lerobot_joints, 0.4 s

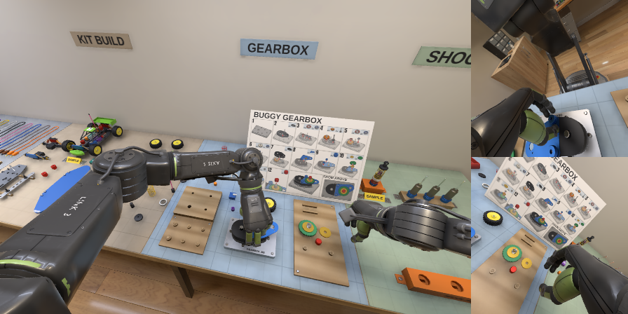R joints 93 61 -113 123 41 -61 80, 456 -234 114, -1 -1 -100, 100 0 -1, 30, tips 15 25 124, 24 69 126, 6 69 125, -10 40 66, -21 39 59. L joints 77 18 -95 73 -64 85 75, 415 40 67, 1 0 -100, 91 40 1, 22, tips 15 -28 124, 24 -66 125, 6 -66 125, -10 -41 61, -21 -39 56. Torso joints 446. Base. Camera 107 16 624, 74 16 -65, 21 -98 0
{"right_j1.pos": 92.8, "right_j2.pos": 60.8, "right_j3.pos": -113.2, "right_j4.pos": 123.4, "right_j5.pos": 41.1, "right_j6.pos": -60.6, "right_j7.pos": 79.9, "right_grip.pos": 31, "right_thumb_x.pos": 15.4, "right_thumb_y.pos": 24.6, "right_thumb_z.pos": 124.5, "right_index_x.pos": 23.6, "right_index_y.pos": 69.3, "right_index_z.pos": 125.6, "right_middle_x.pos": 6.4, "right_middle_y.pos": 69.3, "right_middle_z.pos": 125.2, "right_ring_x.pos": -9.5, "right_ring_y.pos": 40.1, "right_ring_z.pos": 65.8, "right_little_x.pos": -21.4, "right_little_y.pos": 39.0, "right_little_z.pos": 59.3, "left_j1.pos": 76.5, "left_j2.pos": 18.1, "left_j3.pos": -95.2, "left_j4.pos": 73.2, "left_j5.pos": -63.5, "left_j6.pos": 85.0, "left_j7.pos": 74.7, "left_grip.pos": 23, "left_thumb_x.pos": 15.1, "left_thumb_y.pos": -28.4, "left_thumb_z.pos": 124.5, "left_index_x.pos": 23.6, "left_index_y.pos": -65.7, "left_index_z.pos": 125.5, "left_middle_x.pos": 5.9, "left_middle_y.pos": -65.5, "left_middle_z.pos": 125.4, "left_ring_x.pos": -9.7, "left_ring_y.pos": -41.0, "left_ring_z.pos": 61.4, "left_little_x.pos": -21.5, "left_little_y.pos": -38.9, "left_little_z.pos": 55.9, "t1.pos": 446.3, "forward.pos": 0.0, "left.pos": 0.0, "turn_left.pos": 0.0}

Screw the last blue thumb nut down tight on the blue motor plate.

{"right_j1.pos": 92.7, "right_j2.pos": 60.9, "right_j3.pos": -113.2, "right_j4.pos": 123.3, "right_j5.pos": 41.1, "right_j6.pos": -60.4, "right_j7.pos": 79.9, "right_grip.pos": 31, "right_thumb_x.pos": 15.7, "right_thumb_y.pos": 24.3, "right_thumb_z.pos": 124.3, "right_index_x.pos": 23.7, "right_index_y.pos": 69.3, "right_index_z.pos": 125.6, "right_middle_x.pos": 6.5, "right_middle_y.pos": 69.0, "right_middle_z.pos": 125.6, "right_ring_x.pos": -9.6, "right_ring_y.pos": 40.2, "right_ring_z.pos": 65.4, "right_little_x.pos": -21.2, "right_little_y.pos": 39.1, "right_little_z.pos": 58.9, "left_j1.pos": 74.1, "left_j2.pos": 34.1, "left_j3.pos": -94.1, "left_j4.pos": 93.8, "left_j5.pos": -72.3, "left_j6.pos": 54.8, "left_j7.pos": 119.6, "left_grip.pos": 25, "left_thumb_x.pos": 15.1, "left_thumb_y.pos": -27.4, "left_thumb_z.pos": 124.5, "left_index_x.pos": 23.6, "left_index_y.pos": -65.8, "left_index_z.pos": 125.5, "left_middle_x.pos": 6.7, "left_middle_y.pos": -65.7, "left_middle_z.pos": 125.6, "left_ring_x.pos": -9.7, "left_ring_y.pos": -40.5, "left_ring_z.pos": 64.5, "left_little_x.pos": -21.5, "left_little_y.pos": -39.9, "left_little_z.pos": 58.9, "t1.pos": 446.8, "forward.pos": 0.0, "left.pos": 0.0, "turn_left.pos": 0.0}
